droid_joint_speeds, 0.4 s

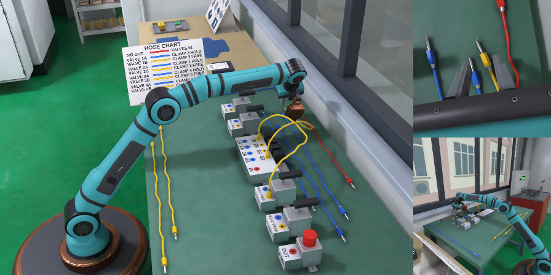R joints -37 38 53 26 81 96, 780 675 63, -16 43 -89, 88 47 7, 35. Base. Camera 1058 -992 1001, -32 77 -55, 94 34 -7

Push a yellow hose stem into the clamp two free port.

[-0.01, 0.09, -0.08, -0.01, 0.10, 0.09, 0.74, 0.000, 0.000, 0.000]
